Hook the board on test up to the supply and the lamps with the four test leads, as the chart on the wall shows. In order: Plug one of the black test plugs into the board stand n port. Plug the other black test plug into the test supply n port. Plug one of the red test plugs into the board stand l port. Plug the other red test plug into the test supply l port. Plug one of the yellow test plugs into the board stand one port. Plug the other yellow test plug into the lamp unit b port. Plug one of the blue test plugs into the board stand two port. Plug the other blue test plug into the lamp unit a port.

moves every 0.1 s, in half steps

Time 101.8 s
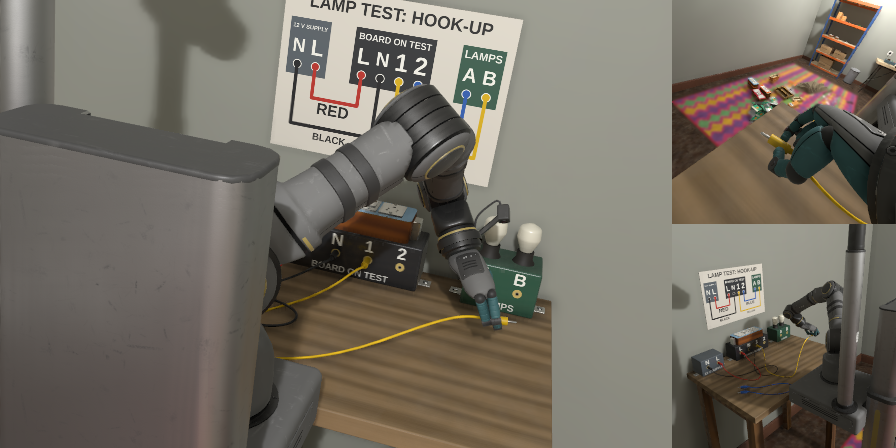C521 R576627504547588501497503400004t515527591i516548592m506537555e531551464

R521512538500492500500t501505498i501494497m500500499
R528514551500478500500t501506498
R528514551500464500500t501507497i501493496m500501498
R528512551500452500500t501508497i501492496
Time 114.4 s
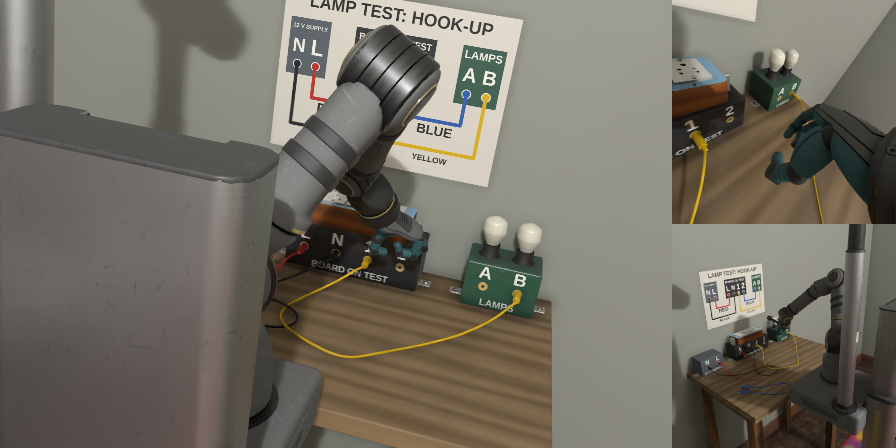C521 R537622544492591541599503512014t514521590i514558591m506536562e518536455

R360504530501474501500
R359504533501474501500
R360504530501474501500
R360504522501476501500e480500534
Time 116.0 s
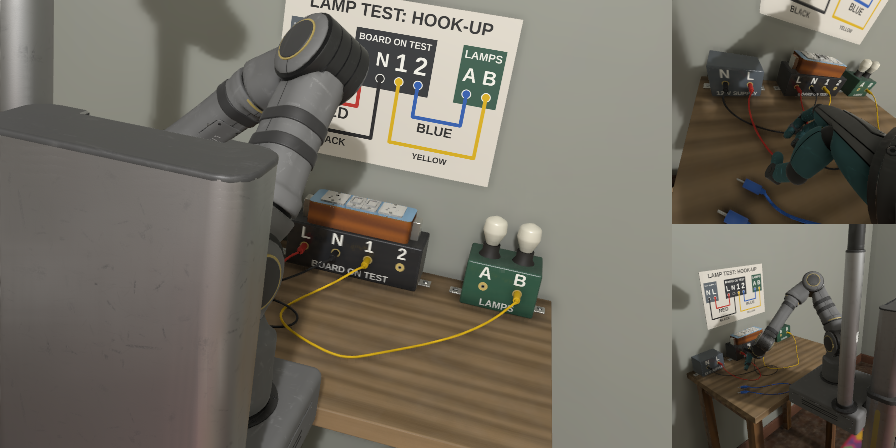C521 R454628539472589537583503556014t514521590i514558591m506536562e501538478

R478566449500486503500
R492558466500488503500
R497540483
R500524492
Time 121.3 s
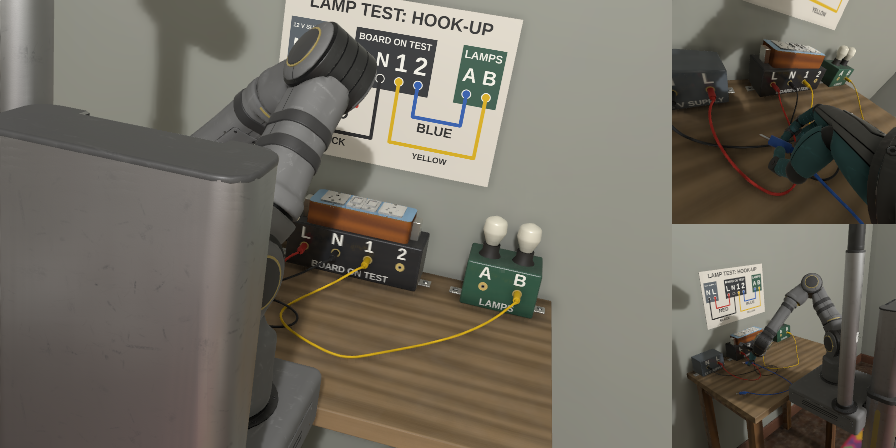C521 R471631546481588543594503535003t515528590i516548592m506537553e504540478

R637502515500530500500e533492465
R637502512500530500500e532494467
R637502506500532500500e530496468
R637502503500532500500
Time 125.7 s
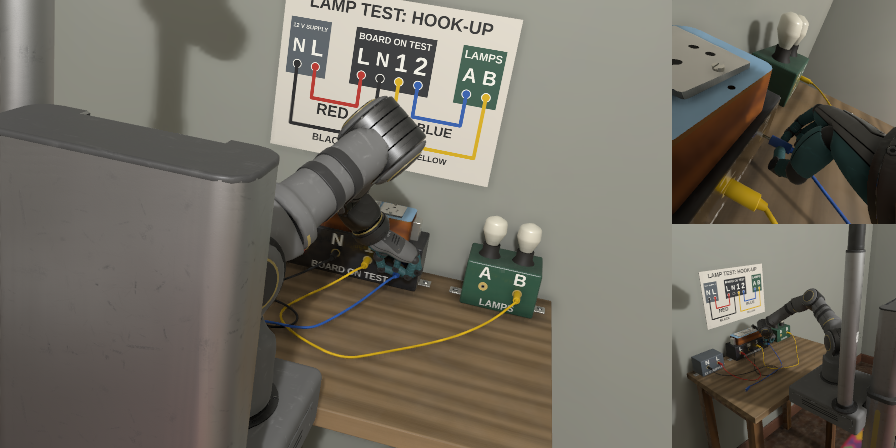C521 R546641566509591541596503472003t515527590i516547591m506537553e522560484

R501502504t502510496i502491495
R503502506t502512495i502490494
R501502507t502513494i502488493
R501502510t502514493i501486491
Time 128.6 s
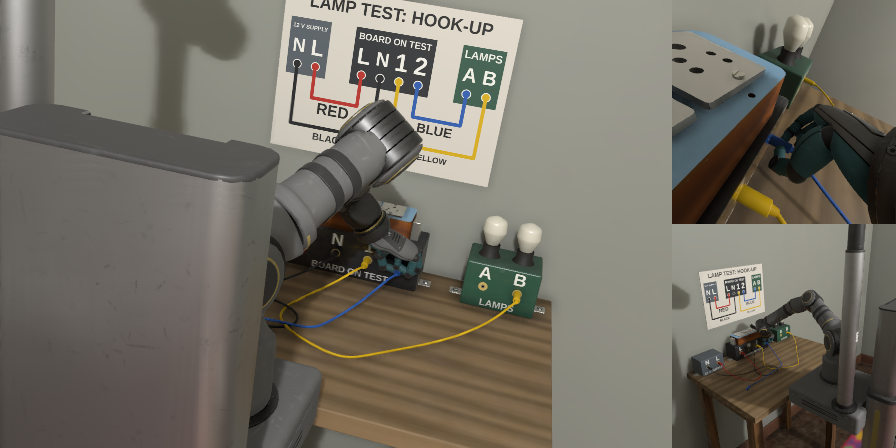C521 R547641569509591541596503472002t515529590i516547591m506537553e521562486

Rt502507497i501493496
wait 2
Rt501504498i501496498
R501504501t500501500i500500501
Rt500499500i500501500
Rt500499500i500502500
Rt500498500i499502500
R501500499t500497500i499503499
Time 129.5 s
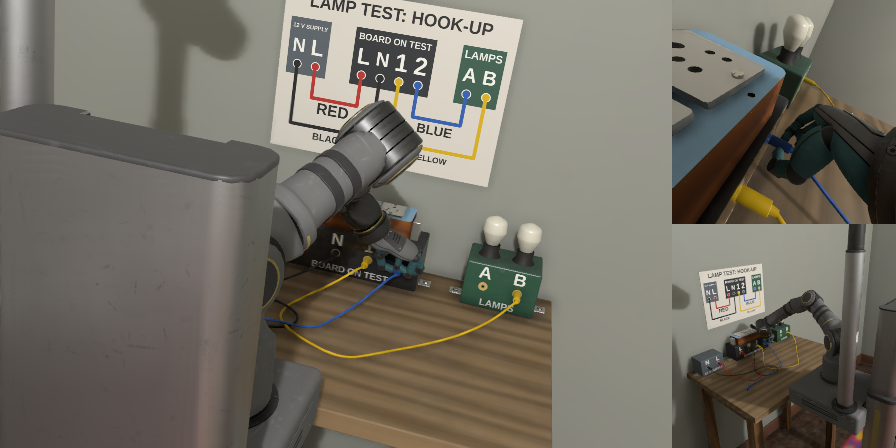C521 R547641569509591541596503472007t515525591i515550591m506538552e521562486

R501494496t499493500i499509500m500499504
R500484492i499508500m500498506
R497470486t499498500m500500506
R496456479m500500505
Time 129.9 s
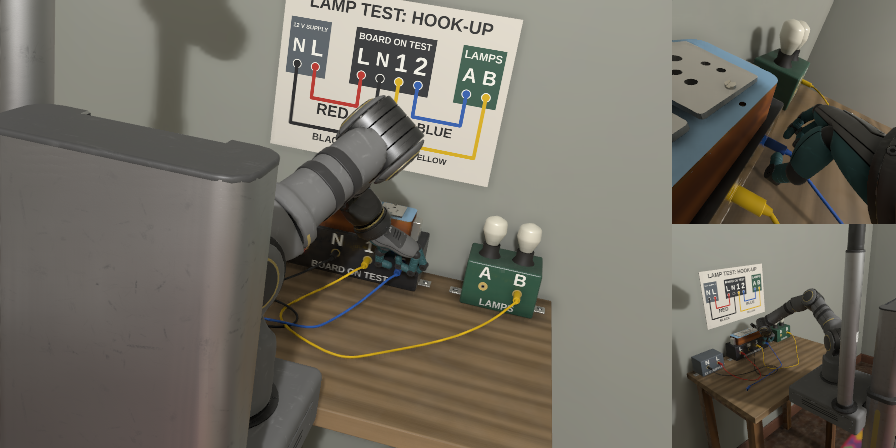C521 R547638567509591541596503472015t514520591i514558591m506537558e521560485

R496450476m500500505e503462469
R495452477
R497468483
hold
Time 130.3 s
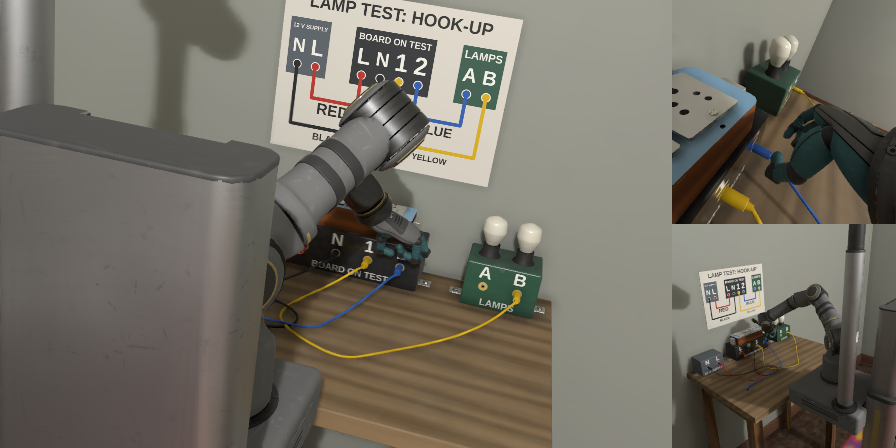C521 R546631564509591541596503472014t514521591i514558591m506537562e522554480

hold
hold
hold
R487482493500494500500
R473466484500488500500
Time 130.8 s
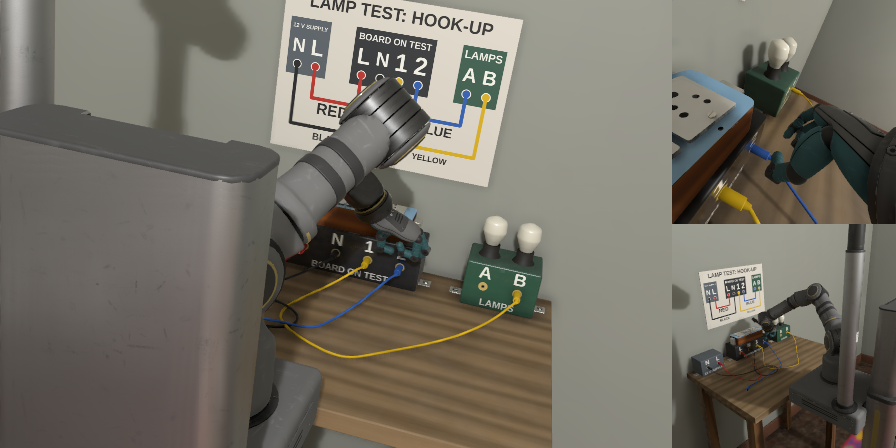C521 R545629564509591541596503473014t514521591i514558591m506537562e521554479

R454456475501474501500
R438462471501462501500
R418472468501450501500
R404482465501440501500
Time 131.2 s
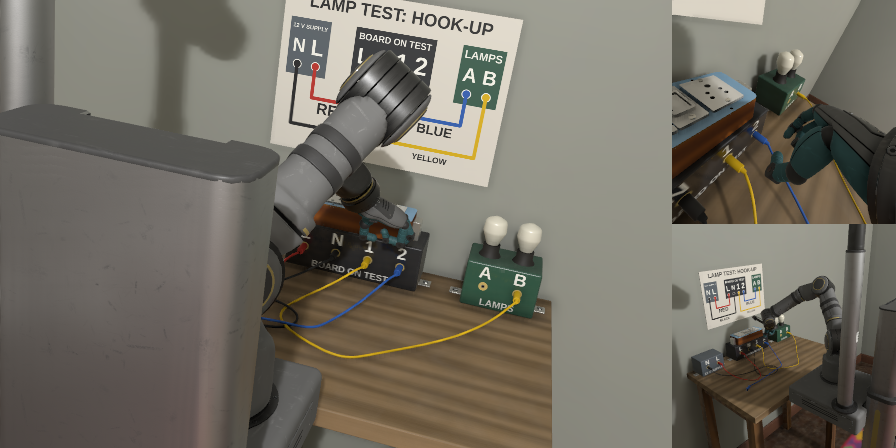C521 R535623559500590543600503493014t514521591i514558591m506537562e519545472

R389492460500432500500
R380498460501428501500e471450439
R375502471501424501500e475460449
R374504483501424501500e482474462
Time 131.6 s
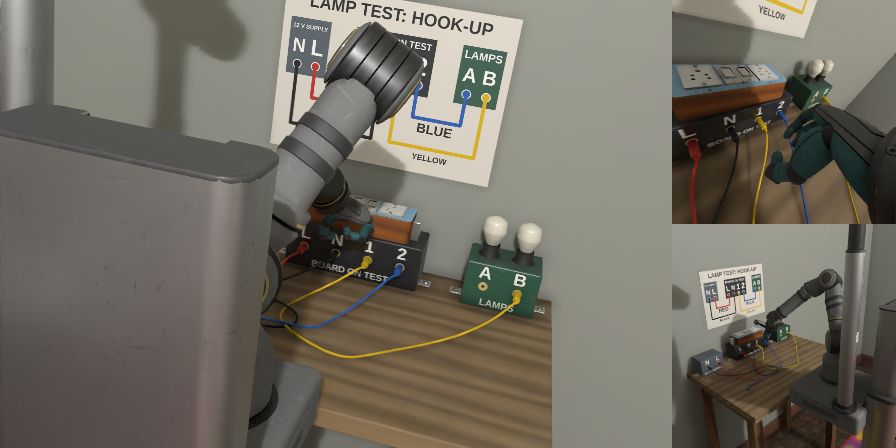C521 R516622554484590541595503531014t514521591i514558591m506537562e515537463

R374504497501422501500
R374502505501422501500
R374502505501422504500
R370502501501422504500e503500500
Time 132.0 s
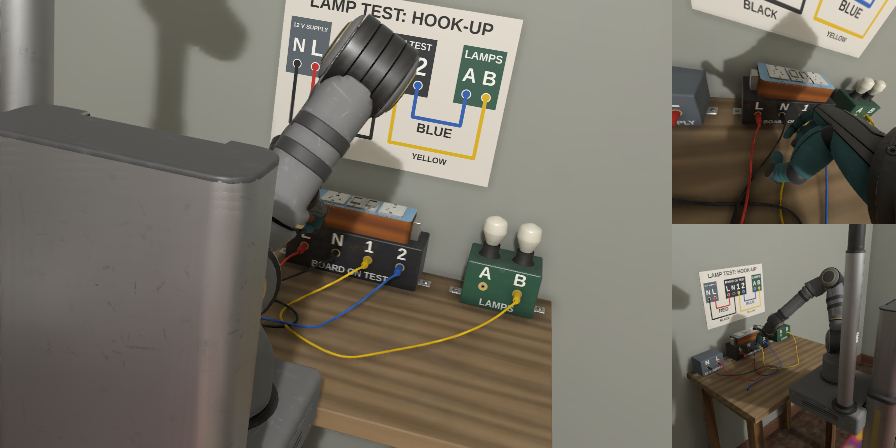C521 R496622554468590531574503567014t514521591i514558591m506537562e513535460

R367504490501422504500e503502503
R364504481503422503500e503504506
R367514473501422504500e504508513
R372524466501424504500e511516523
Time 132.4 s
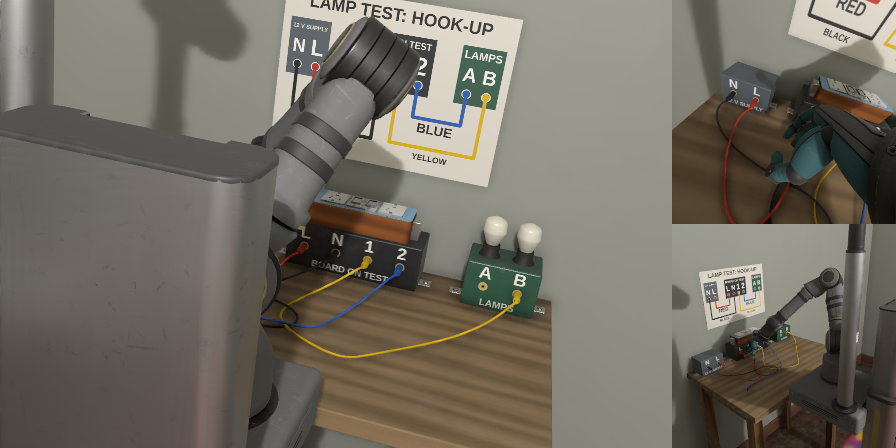C521 R474623550457589516541503591014t514521591i514558591m506537562e514535461

R387540456501430504500
R403552443501436504500
R425560434500446503500
R444560431500454503500
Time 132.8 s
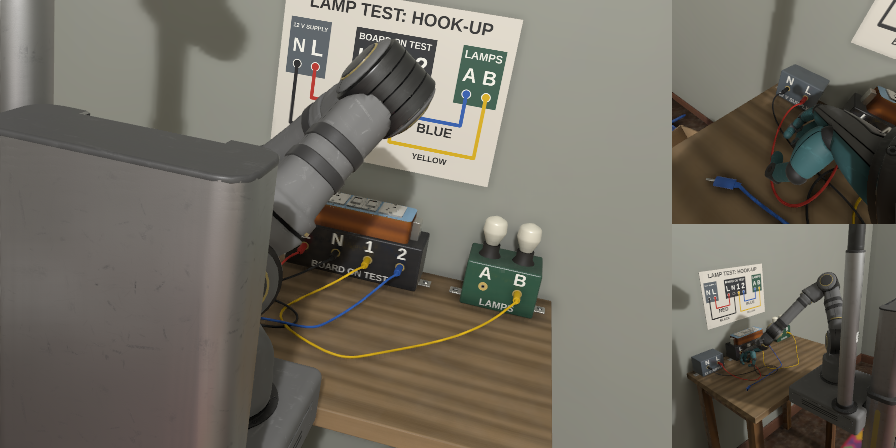C521 R459630541453588501508503600014t514521591i514558591m506537562e519541466

R458554440499466501500
R471544453500476503500
R482530473500486500500
R492518486
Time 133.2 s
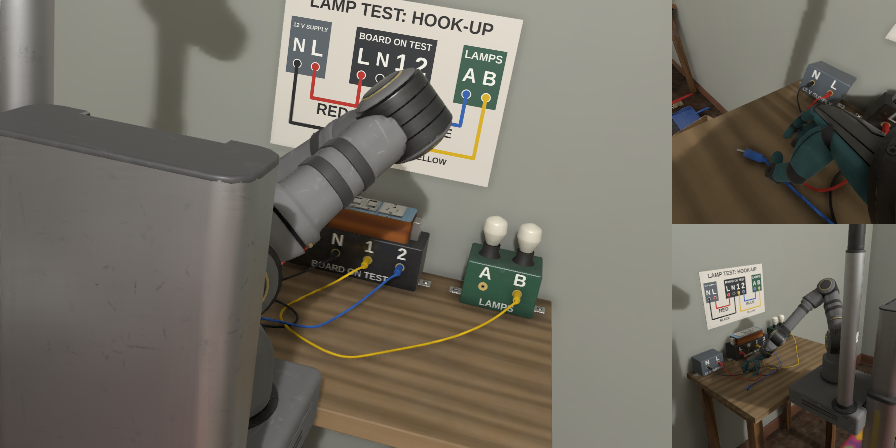C521 R454636534453588495495503600014t514521591i514558591m506537562e526548468

hold
hold
hold
R486522500499496501500
R472540500499494501500e518552536
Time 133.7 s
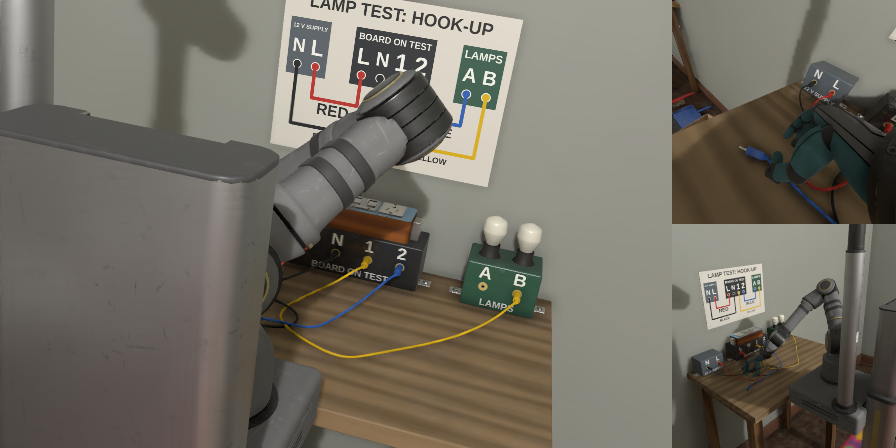C521 R454637534453588494494503600014t514521591i514558591m506537562e526549469

R463556499499490501500
R466558500500490500500
R475552500500488500500
R483542500500490500500
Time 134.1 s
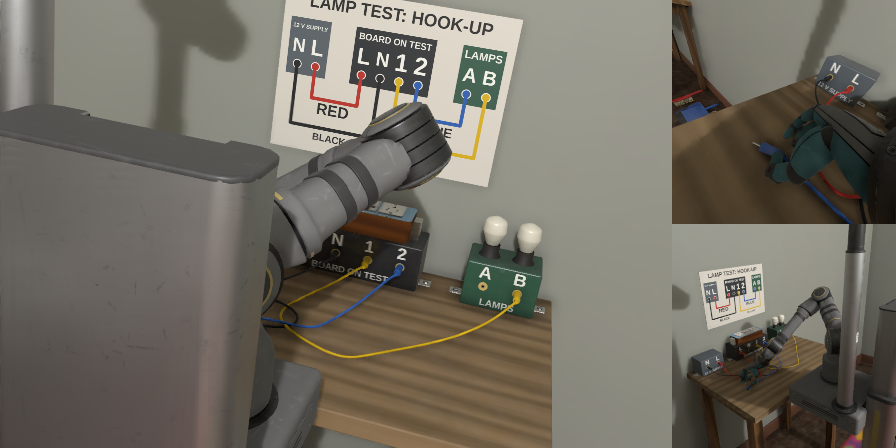C521 R448645534453588491489504599014t514521591i514558591m506537562e529560476

R490532498500492500500
R497522500
hold
hold
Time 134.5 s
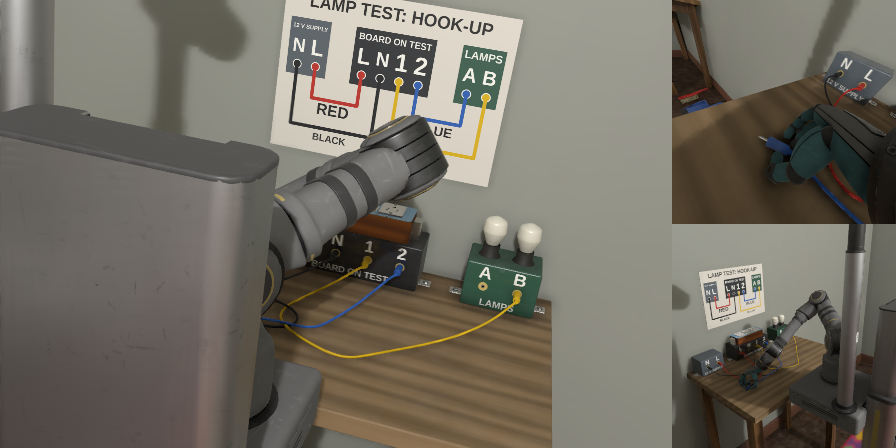C521 R447649534454588490485504599014t514521591i514558591m506537562e529563479

hold
Rt500503500i500498501
R501504499t500505500i500496501
R501506499
Ri500495500
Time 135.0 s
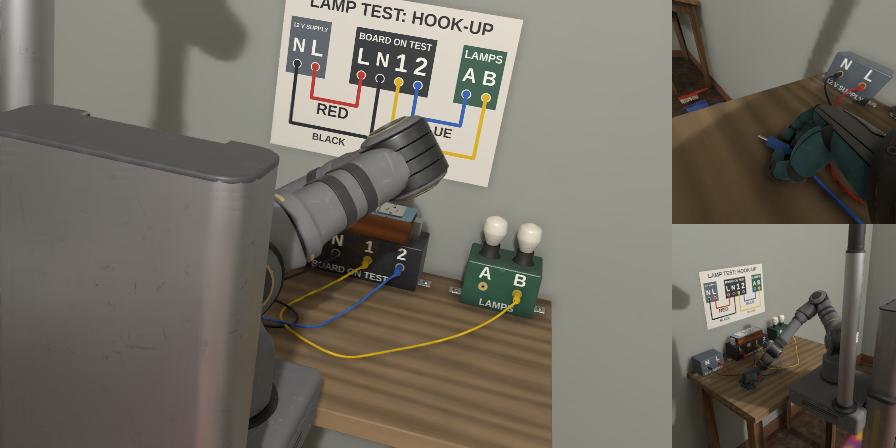C521 R447649534454588490485503599009t514524591i514555591m506537562e529563479

Rt500502500i500495500
R500504497
Rt500502500i500496501
Rt500502500i500496501
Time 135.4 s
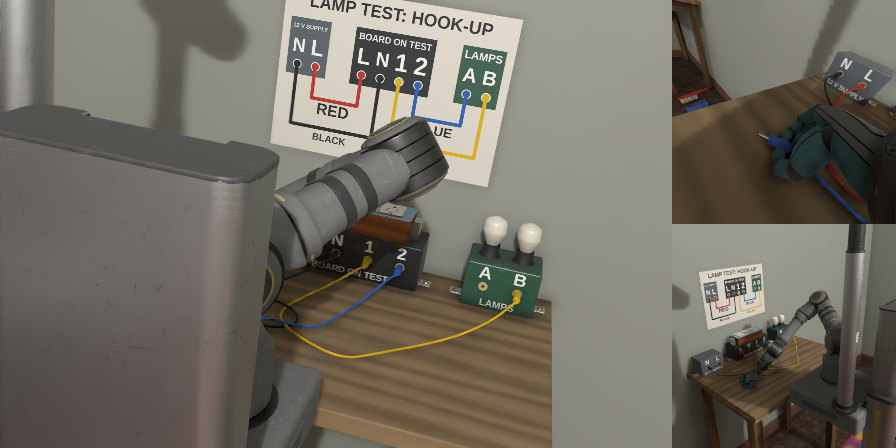C521 R447649534454588490485503599005t514527591i515550591m506537562e529563479

R500504500t500502500i500496501
Rt500499499i500499499
Rt501502498i501497498m500500498
Rt501505496i501495496m500500497
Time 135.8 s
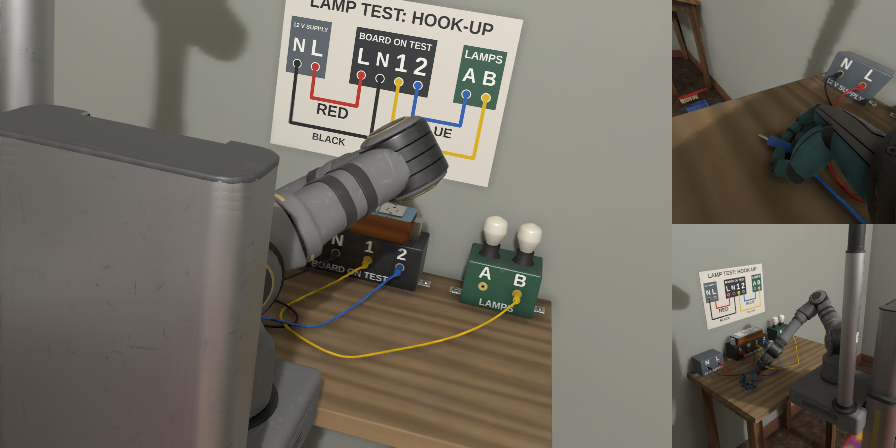C521 R447649534454588490485504599004t515527590i516548591m506537561e529563479

Rt501506497
Rt500504499i500496499m500500497
Rt500502500i500498500
R501498501t500503500i500497500m500500497
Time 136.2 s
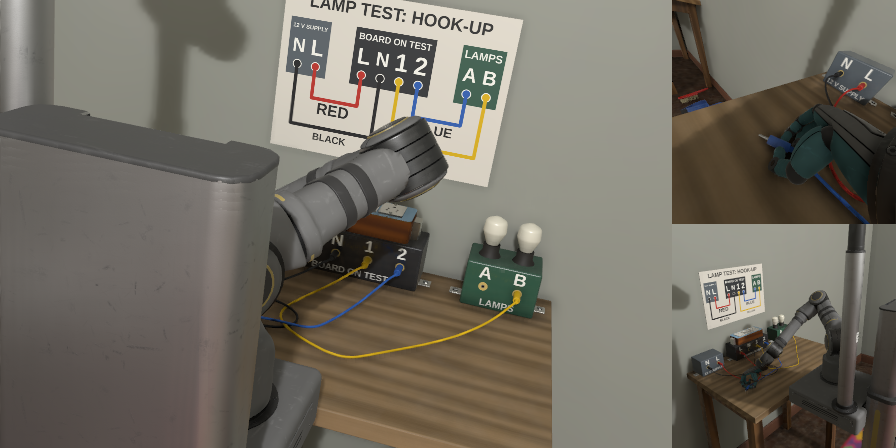C521 R447649534454588490485504599003t515527590i515548591m506537558e529563479

R504482513500502500500t501506498i501495498
R508462528500506500500t501505498i501496498m500500497
R519440551500516500500t501506498i501494498
R532426567500526500500m500500498
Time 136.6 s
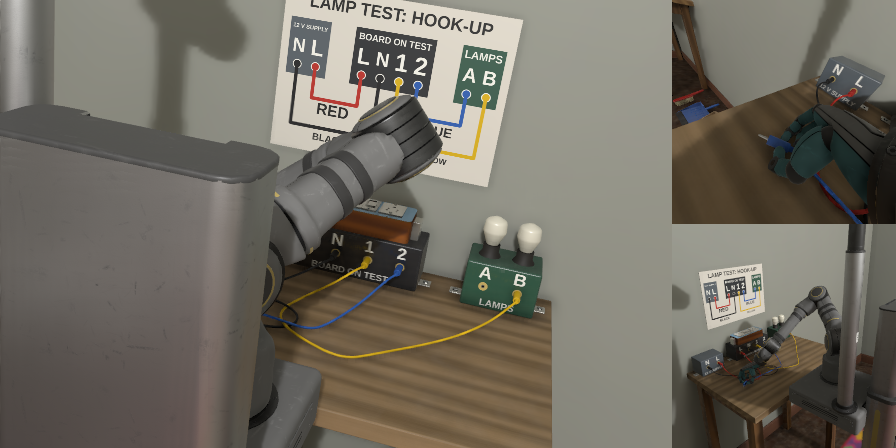C521 R449644538454588492490504599003t515528590i516548592m506537555e526558478

R556422566501536501500m500501498
R578426555501542501500e467424449
R601442538501546501500e490444438
R617462526500548500500e504462438
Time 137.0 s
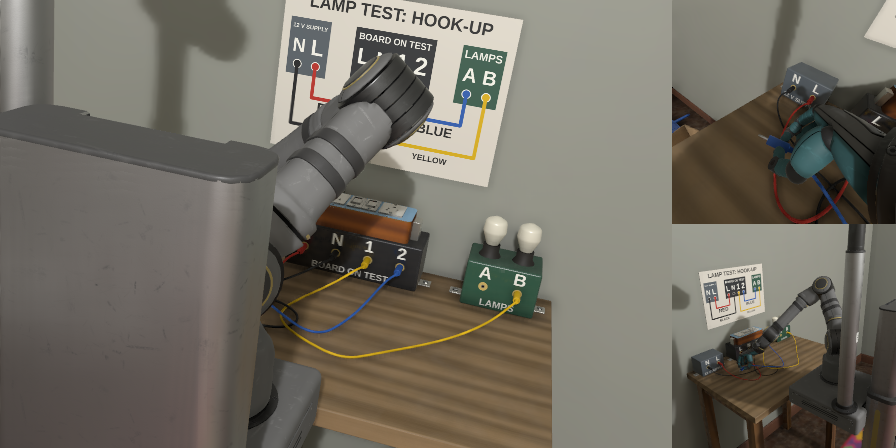C521 R460632547452588502512504599003t515527591i515547592m506538553e520545471

R630482516500550500500i501495497e518480441
R634494509500548500500t500507497i501494496e525492445
R637500506500548500500t500506498e526498449
R636502505500548500500i501495497e523500452
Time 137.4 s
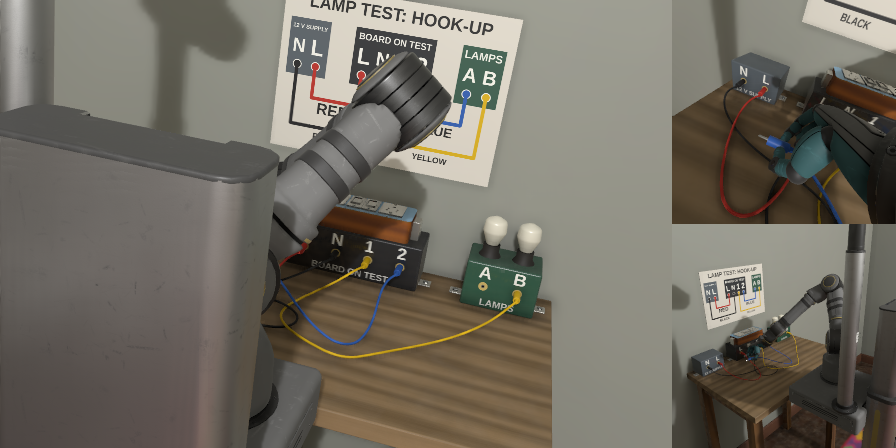C521 R481630549454588514537504593003t514527591i515547591m506538553e524543463

R634504503500548500500e519500456
R634504501499548499500e515500461
R634504498499548499500
R634502495499550499500
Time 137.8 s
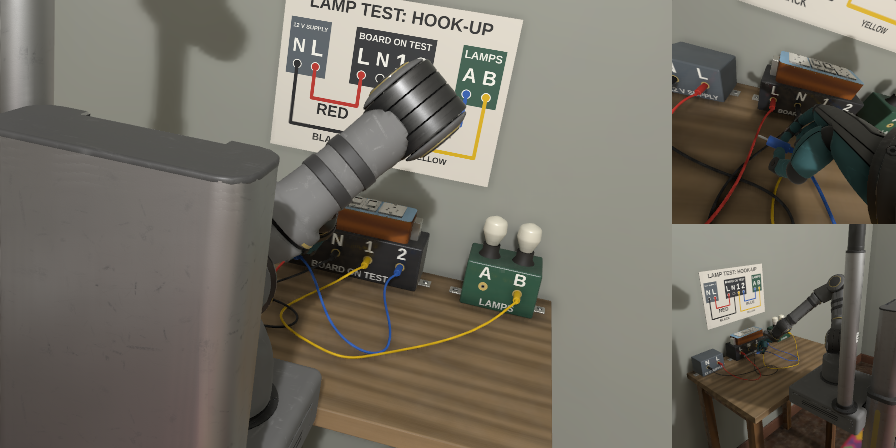C521 R502631550460588525559504580003t514527591i515547591m506538553e527544456

R635504489500550500500
R635504484500552500500e509500469
R632504478500554500500e510502470
R632502472499556499500e509502472
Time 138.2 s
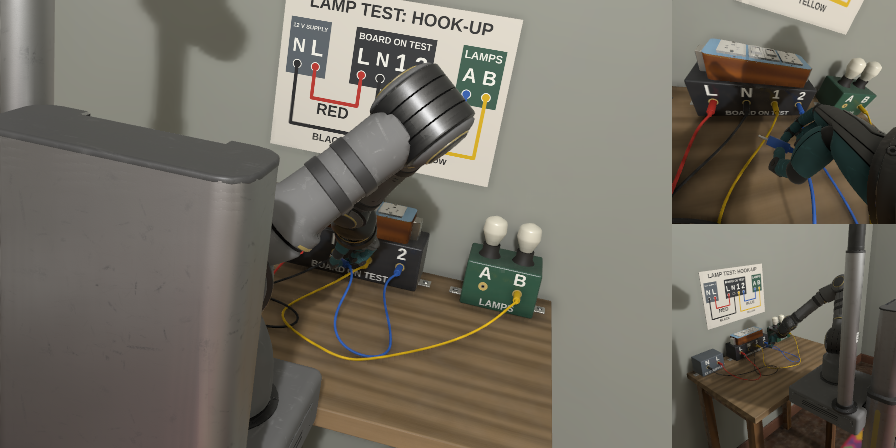C521 R523631548468588535579504561003t514527591i515547591m506538553e528544451

R629504467499558499500
R629504464500560497500
R628504468501560499500t501507497i501494497
R629502478501560499500e508510500
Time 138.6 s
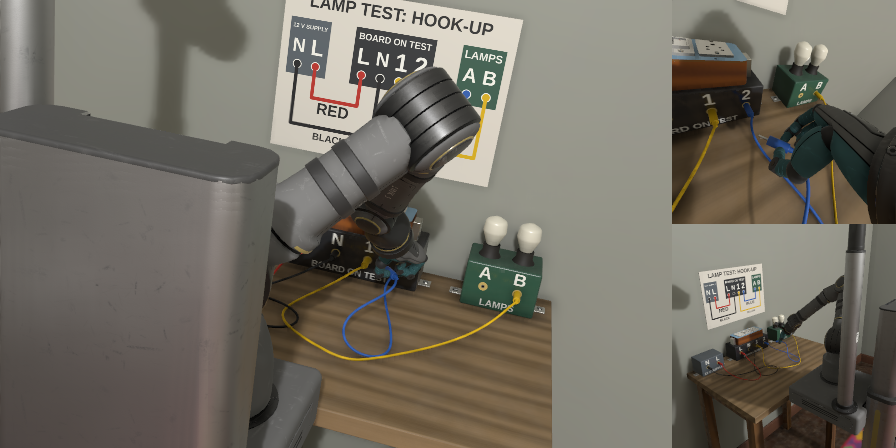C521 R540631543479588543593504537003t514527591i515547591m506538553e529544448

R630502491500558500500e514518512
R630506499499556499500e519528523
R630514505499554499500t501508496i501493497e525538531
R627524510499554499500t502510495i502492496
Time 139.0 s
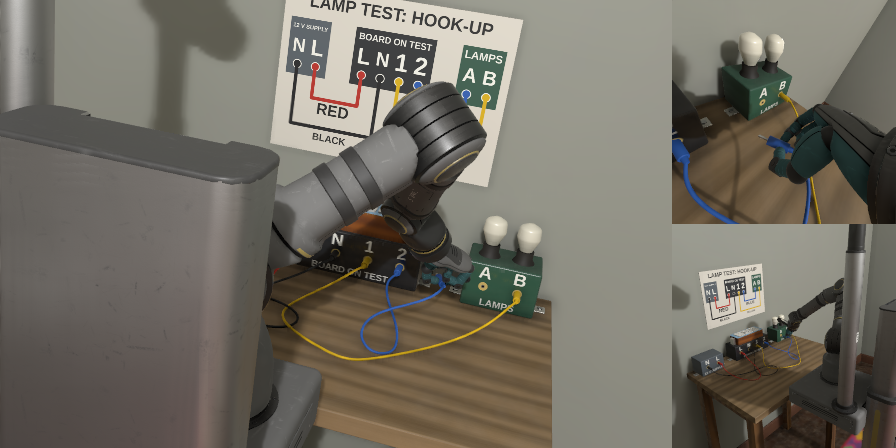C521 R564631542495588547600504504003t514528591i515547592m506538553e532548451

R613534519500550500500t502511495i502491495
R594540528500546500500t502512494i502490494
R566540536500538500500t502513494i501489493
R543534539499528499500
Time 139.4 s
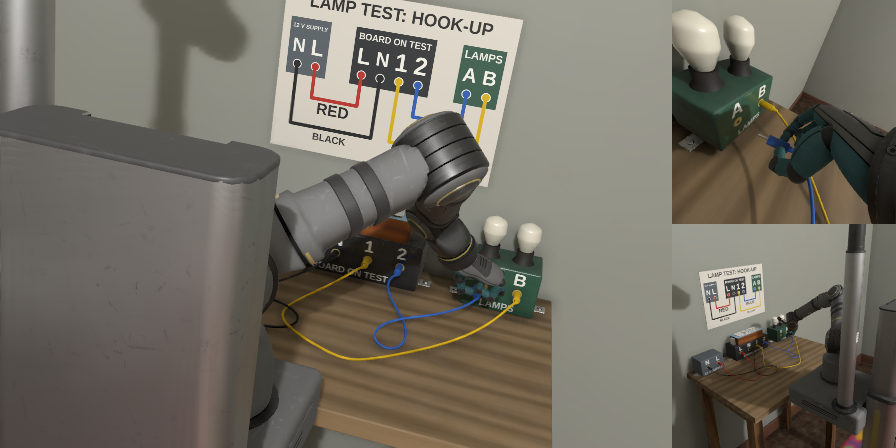C521 R578637546505588547598505480002t515528591i516547591m506538553e536557459

R524524530
hold
Rt502511494i502490494
Rt501507496i501493496m500500499
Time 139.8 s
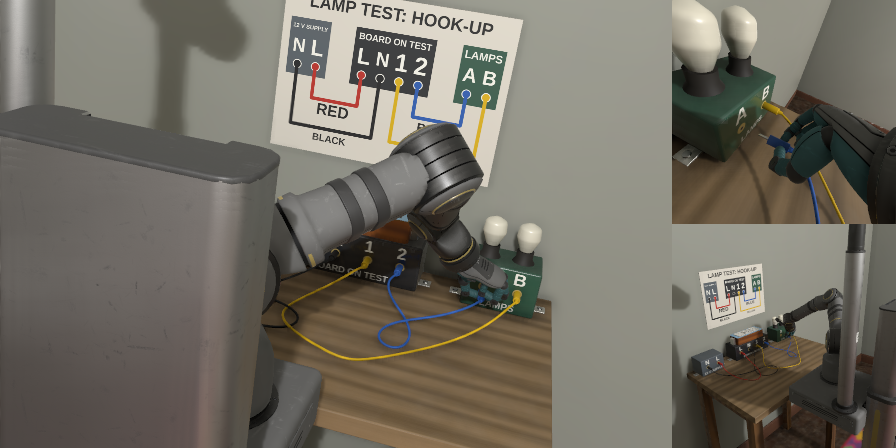C521 R581639549508588546597504475002t515528591i516547591m506538553e536561464

Rt501505497i501495497
hold
hold
hold
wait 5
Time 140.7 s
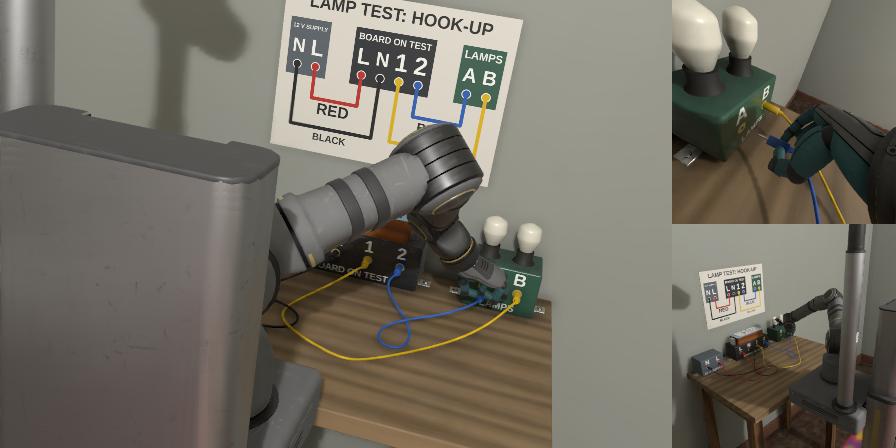C521 R580639549508588546597504475003t515527590i516547591m506538552e536561464

R504508510499504501500
R507512521496506501500
R508512526496508501500
R508508526494508500500
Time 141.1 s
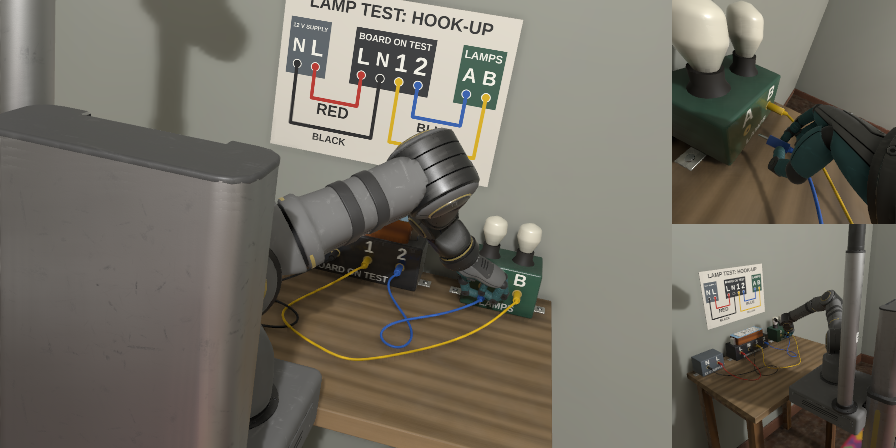C521 R581640552509589544596504472003t515527590i516547591m506538552e536564467

R505506520
R505504517
R504504516
R504502513
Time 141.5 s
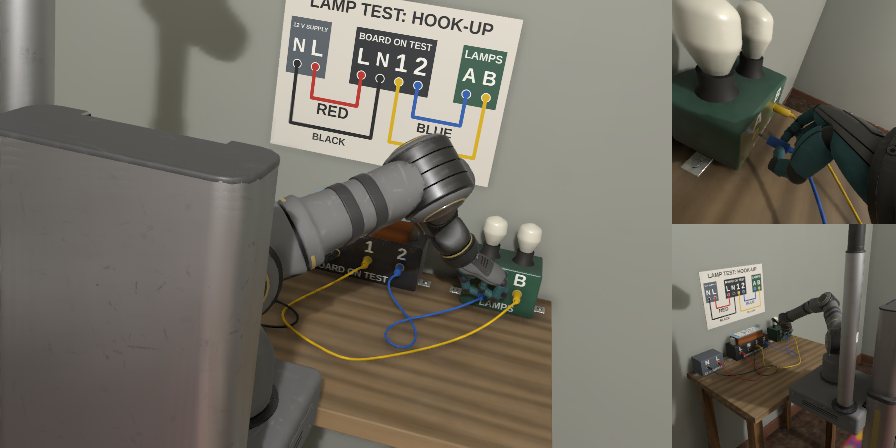C521 R582641554510590543595503470003t515527590i516547591m506538552e536566471

R503502509
R501502507
hold
hold
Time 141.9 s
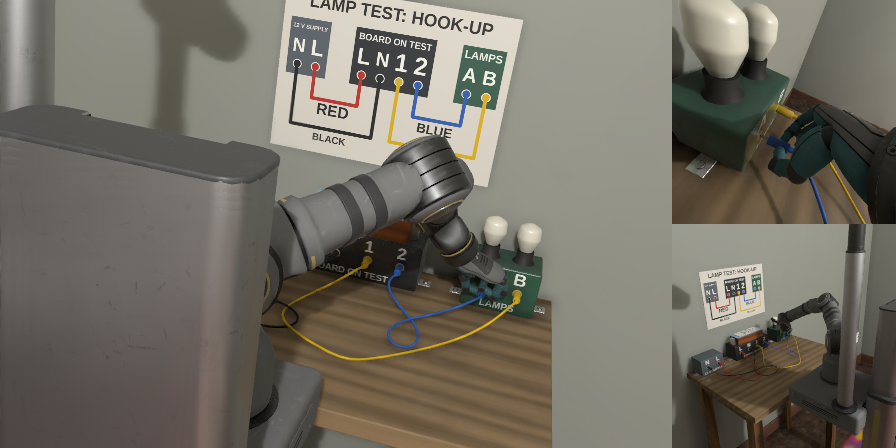C521 R582640556510590543595503470003t515527590i516547591m506538552e535567472

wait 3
R503502503499500501500t501508497i501493497m500500501
Ri501493496
R503502506
hold
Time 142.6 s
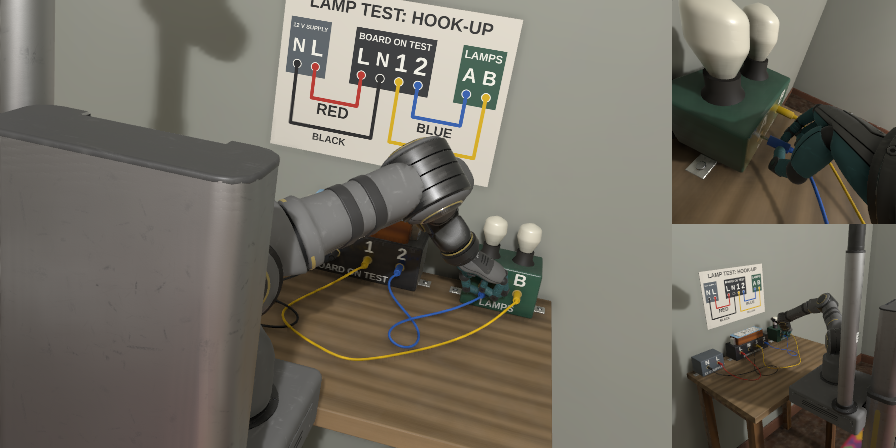C521 R583640556510590542595504470003t514528590i516547591m506538553e535567472

hold
R501502504t502510495i502491495
R501502507t502512494i502490494
R501502510t503514493i503488493
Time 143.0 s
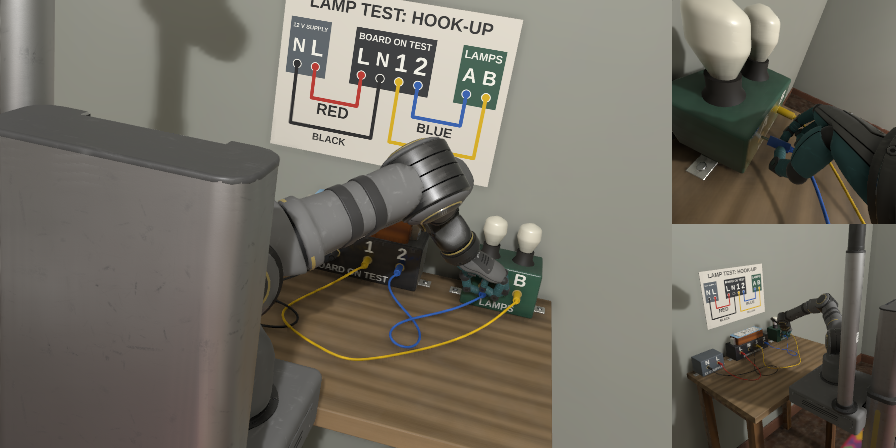C521 R583640556510590542595504470002t514528590i517547591m506538553e535568472

R501502513t503515492i502487491
R500500514t503516491i502485490
R501500516t504517491
R501500516
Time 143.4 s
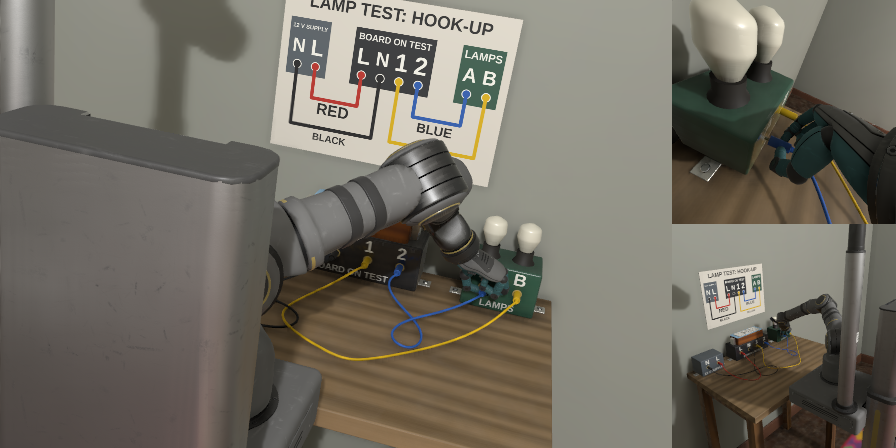C521 R583640558510590542595504470002t514528590i516547591m506538553e535568474

R501500516i503485490
R500500517
R500504517
R500506517
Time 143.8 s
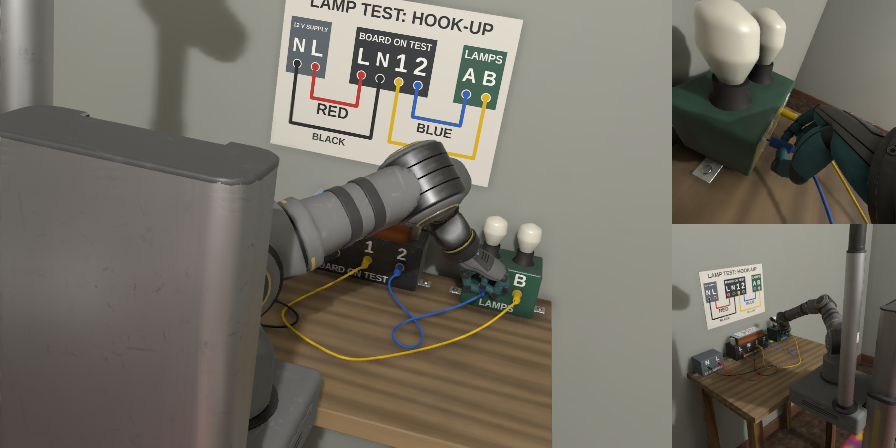C521 R583640558510590542595504470002t512529590i516547591m506538553e535569474

R500508517
hold
R501506516
R501504516
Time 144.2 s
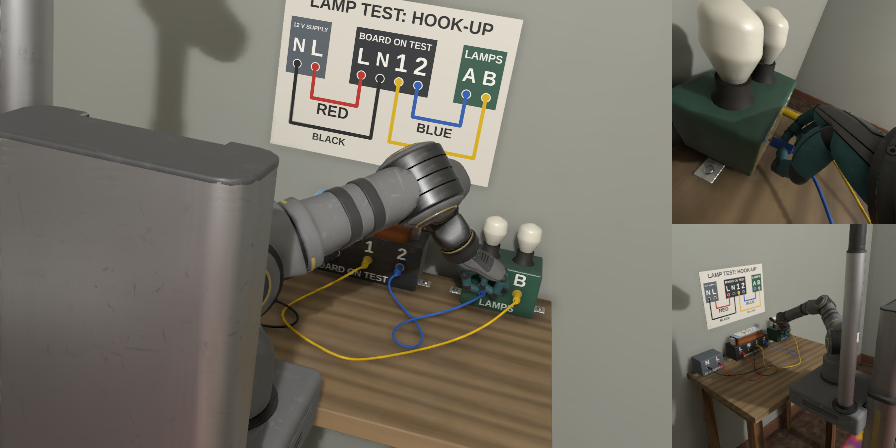C521 R583641559510590542595504470002t512529590i516547591m506538553e534570475

R500502514
hold
R500500511
hold
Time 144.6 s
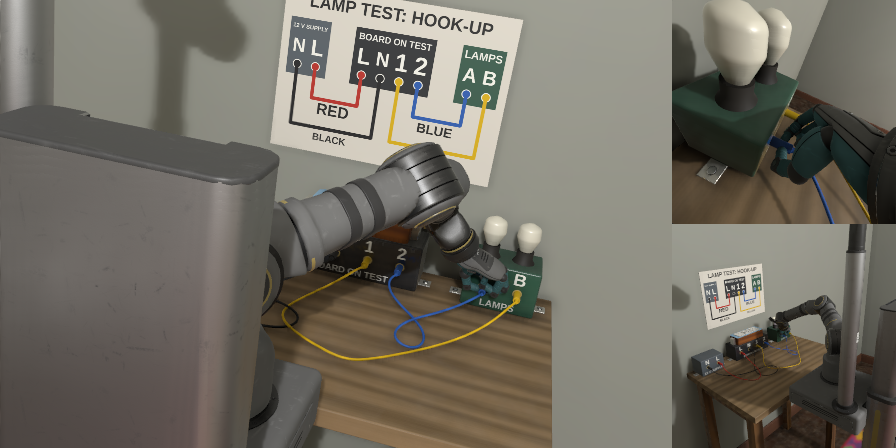C521 R583641560510590542595504470002t513529590i516547591m506538553e534570475

hold
hold
R500502503
R501502496t506516492
R502502493
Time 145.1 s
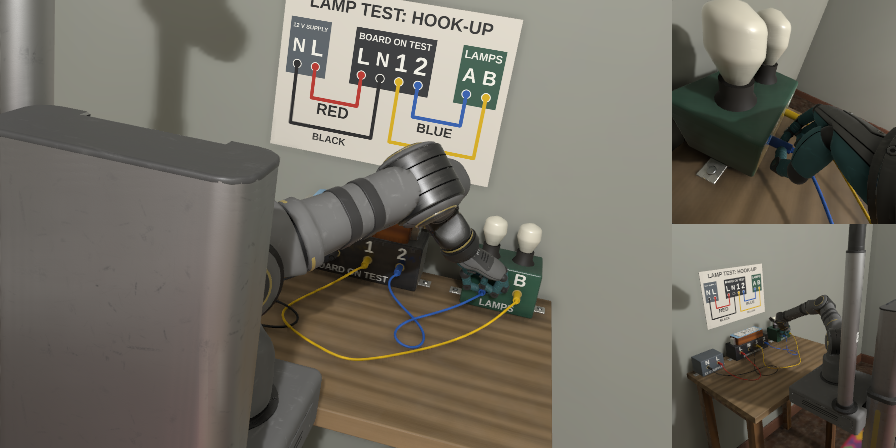C521 R583640559510590542595504470002t513529590i516547591m506538553e534570475

hold
R501502496
Rt505515492i503487491
Rt504511495i502490494m500500499
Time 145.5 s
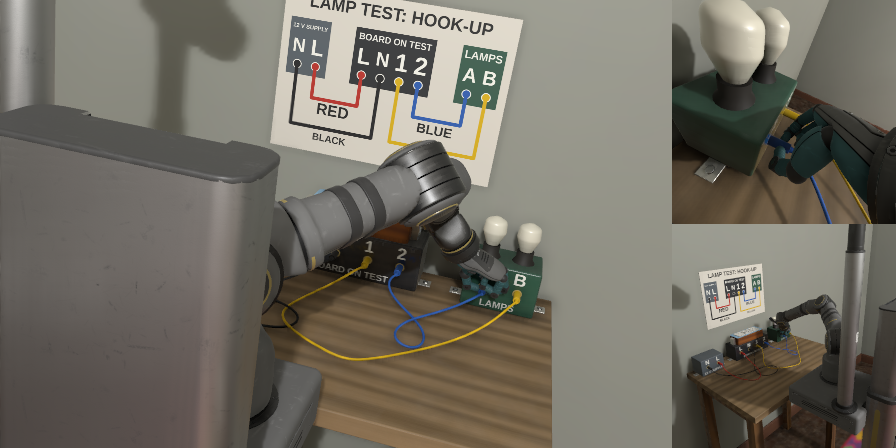C521 R583641559510590542595504470002t515528590i516547591m506538553e535569474

Rt503508497i501493497
Rt503510496i501492496
Rt503512494i502490494
Rt503514493i502489493
Rt504516492i503487492
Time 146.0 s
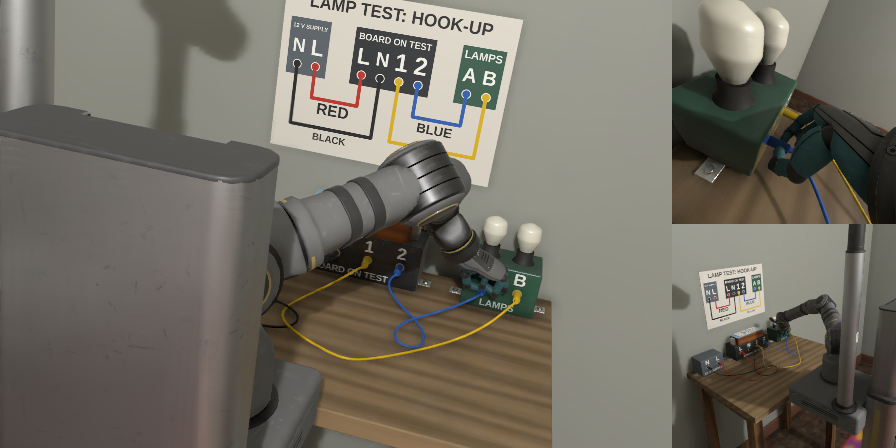C521 R583640559510590542595504470002t515528591i516547591m506538552e535569474

Rt503513494i502489493
Rt501504498i500496497
R503502500t500499500i500501500
Rt500499500i500502500
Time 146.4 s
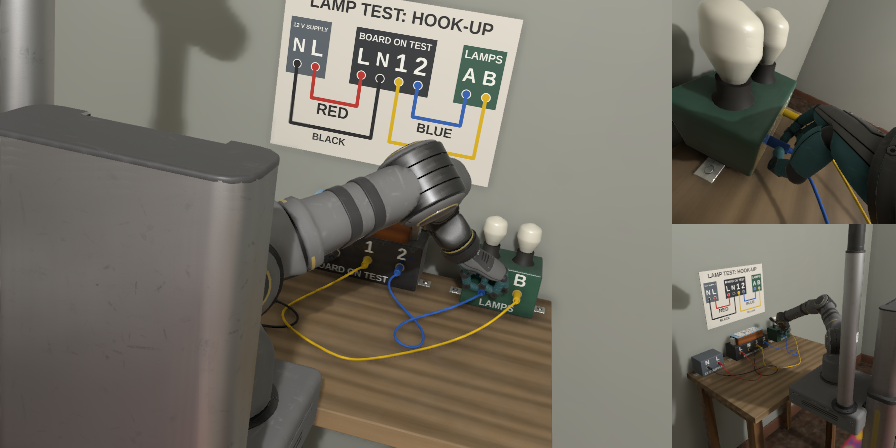C521 R583640559510590542595504470004t515526591i516547591m506538552e535569474

Rt500498500i500502500
Rt500498500i500503500
R500502500t500495500i500507500m500500502
R500496497t499492501i499509500m500499505
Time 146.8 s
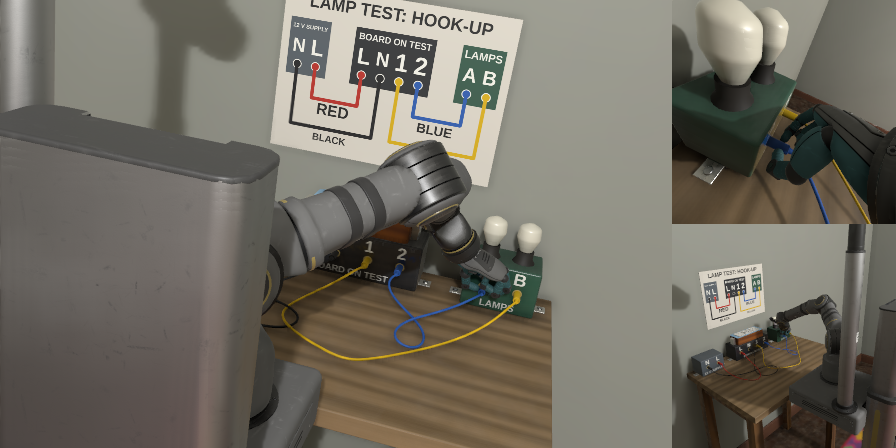C521 R583640559510590542595504470009t515523591i516551591m506538552e535569474

R499486493t499494500
R497470486t499499499i499504500m499500505
R495456480t500503499m499500505e503468472
R496450476m500500505
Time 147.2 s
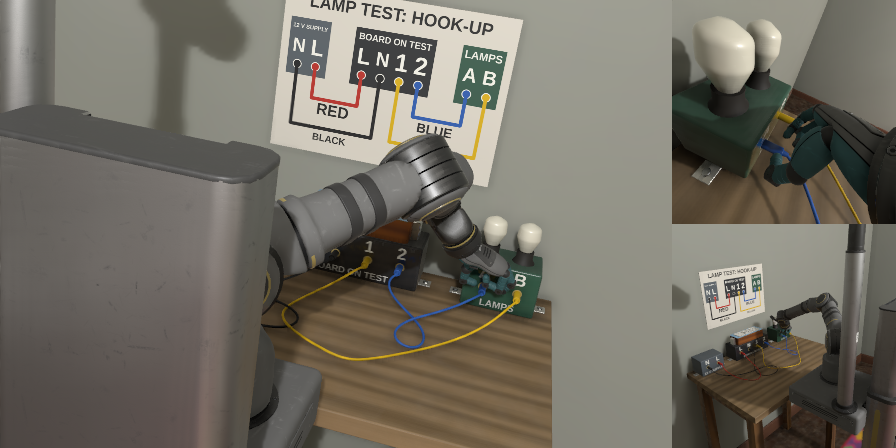C521 R583637557510590542595504470016t514519591i515558591m505537559e535566472

R495454477
R497468483
hold
hold
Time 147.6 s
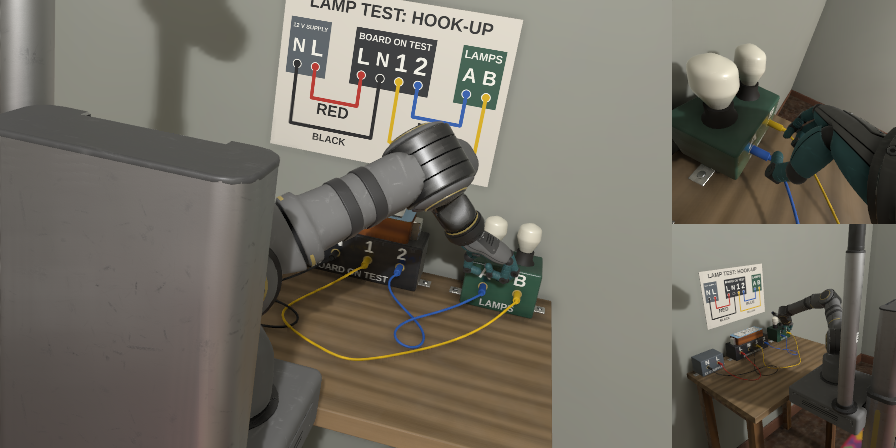C521 R582630554510590542595504470014t514521590i514558591m506537562e535562468

hold
hold
R497482489
R493462473
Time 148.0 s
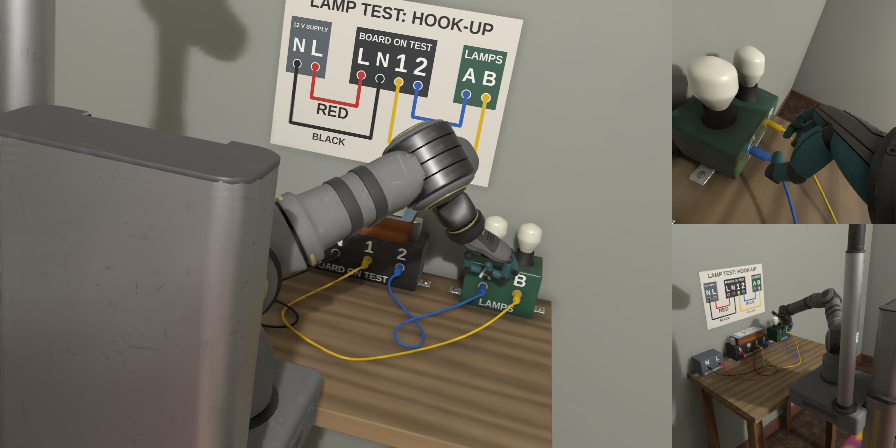C521 R582629554510590542595504470014t514521590i514558591m506537562e535561468

R488438447
R481424426
R477418408
R473418398
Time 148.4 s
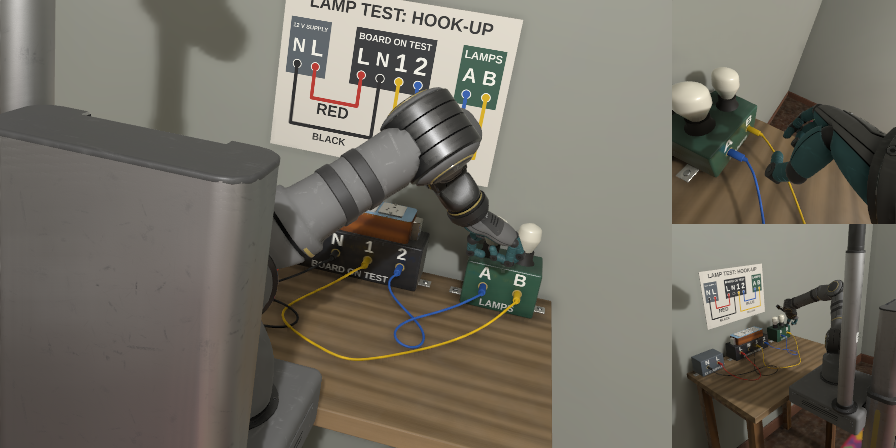C521 R579617543510590543595503470014t514521590i514558591m506537562e532551458

R473418395e446416402
R473420395e435422404
R476428403
R479442418
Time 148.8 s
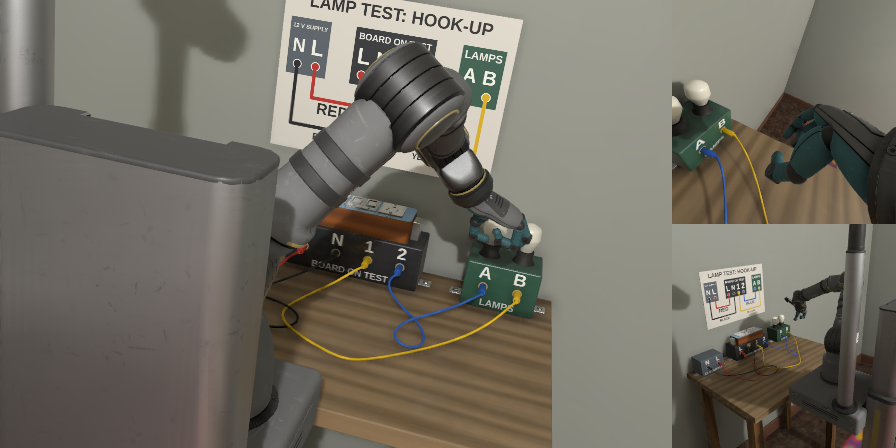C521 R575605527510590543595503470014t514521590i514558591m506537562e523538444

R485462445
hold
hold
hold
